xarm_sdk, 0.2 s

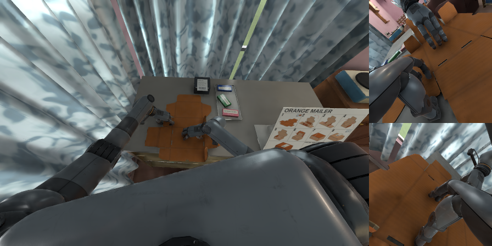R 376 -133 796, 9 2 -100, 27 96 4, 94, tips 16 -12 122, 28 98 126, 6 99 124, -17 101 121. L 520 9 782, -2 -9 -100, 28 96 -9, 26, tips 17 -17 108, 27 -75 109, 6 -44 75, -13 -40 67. Base. Head -14 62. Camera 109 -14 1529, 46 -12 -88, -24 -97 0
right.set_servo_cartesian([375.6, -133.3, 795.6, 177.6, 4.6, 164.0])
right.set_gripper_position(830)
right.move_thumb(16.4, -11.6, 121.5)
right.move_index(28.2, 98.1, 125.9)
right.move_middle(5.6, 99.0, 124.1)
right.move_ring(-17.5, 101.2, 121.4)
left.set_servo_cartesian([519.8, 8.9, 782.2, -174.6, 0.4, 163.7])
left.set_gripper_position(229)
left.move_thumb(17.3, -16.8, 107.8)
left.move_index(26.5, -74.7, 109.1)
left.move_middle(5.6, -43.6, 74.5)
left.move_ring(-13.1, -40.1, 67.2)
base.move(0.0, 0.0, 0.0)
head.move(-14.1, 61.9)

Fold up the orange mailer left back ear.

right.set_servo_cartesian([373.7, -136.0, 781.8, 178.4, 3.8, 164.3])
right.set_gripper_position(796)
right.move_thumb(16.3, -7.6, 122.9)
right.move_index(28.3, 100.3, 124.8)
right.move_middle(5.6, 101.3, 124.9)
right.move_ring(-17.5, 101.4, 121.3)
left.set_servo_cartesian([520.9, 4.9, 786.8, -174.3, 0.3, 163.6])
left.set_gripper_position(220)
left.move_thumb(17.0, -18.0, 107.5)
left.move_index(26.6, -74.9, 109.2)
left.move_middle(5.6, -43.6, 74.7)
left.move_ring(-13.0, -40.3, 66.4)
